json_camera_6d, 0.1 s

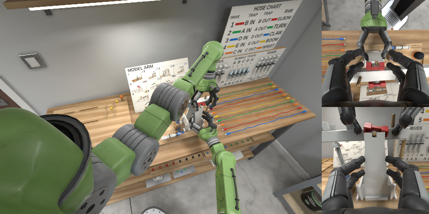R 203 51 788, -28 -72 63, 96 -21 19, 44, tips 19 -30 146, 18 30 147, -18 35 146, -18 -35 146. L 208 -6 720, 0 85 53, -97 13 -21, 60, tips 18 38 147, 18 -38 147, -18 -38 147, -18 37 147. Base. Head 29 49. Camera 772, 0 -66 -75
{"right": {"position": [0.203, 0.051, 0.788], "rotation": [0.001, -0.659, -0.752, 0.959, -0.213, 0.188], "gripper": 0.044, "thumb": [0.019, -0.030, 0.146], "index": [0.018, 0.030, 0.147], "middle": [-0.018, 0.035, 0.146], "ring": [-0.018, -0.035, 0.146]}, "left": {"position": [0.208, -0.006, 0.720], "rotation": [0.243, 0.510, -0.825, -0.970, 0.128, -0.206], "gripper": 0.060, "thumb": [0.018, 0.038, 0.147], "index": [0.018, -0.038, 0.147], "middle": [-0.018, -0.038, 0.147], "ring": [-0.018, 0.037, 0.147]}, "base": [0.000, 0.000, 0.000], "head": [0.501, 0.848]}

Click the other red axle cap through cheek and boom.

{"right": {"position": [0.203, 0.051, 0.789], "rotation": [0.001, -0.660, -0.751, 0.959, -0.212, 0.189], "gripper": 0.029, "thumb": [0.020, -0.015, 0.142], "index": [0.017, 0.009, 0.141], "middle": [-0.019, 0.009, 0.139], "ring": [-0.019, -0.011, 0.140]}, "left": {"position": [0.208, -0.007, 0.720], "rotation": [0.242, 0.511, -0.825, -0.970, 0.130, -0.204], "gripper": 0.060, "thumb": [0.018, 0.038, 0.147], "index": [0.018, -0.038, 0.147], "middle": [-0.018, -0.038, 0.147], "ring": [-0.018, 0.038, 0.146]}, "base": [0.000, 0.000, 0.000], "head": [0.503, 0.848]}
